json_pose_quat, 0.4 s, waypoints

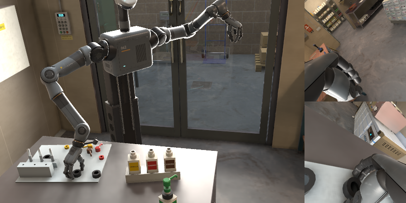R 369 -557 896, 0 0 -100, 35 -94 0, 58, tips 17 9 124, 27 84 124, 6 84 125, -13 40 67. L 427 538 1379, 0 0 -100, -90 -44 0, 5, tips 17 -36 124, 24 -57 125, 6 -57 125, -13 -40 67. Base. Camera 1709 -929 1906, -75 49 -43, 57 82 -7
{"right": {"position": [0.369, -0.557, 0.896], "rotation": [0.000, 0.984, 0.177, 0.001], "gripper": 0.058, "thumb": [0.017, 0.009, 0.124], "index": [0.027, 0.084, 0.124], "middle": [0.006, 0.084, 0.125], "ring": [-0.013, 0.040, 0.067]}, "left": {"position": [0.427, 0.538, 1.379], "rotation": [0.000, 0.847, -0.531, -0.002], "gripper": 0.005, "thumb": [0.017, -0.036, 0.124], "index": [0.024, -0.057, 0.125], "middle": [0.006, -0.057, 0.125], "ring": [-0.013, -0.040, 0.067]}, "base": [0.000, 0.000, 0.000]}

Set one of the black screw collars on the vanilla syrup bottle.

{"right": {"position": [0.369, -0.556, 0.896], "rotation": [0.001, 0.984, 0.177, 0.002], "gripper": 0.050, "thumb": [0.017, 0.014, 0.124], "index": [0.026, 0.079, 0.125], "middle": [0.006, 0.079, 0.125]}, "left": {"rotation": [0.000, 0.848, -0.531, -0.003], "middle": [0.006, -0.058, 0.125], "ring": [-0.013, -0.041, 0.067]}}
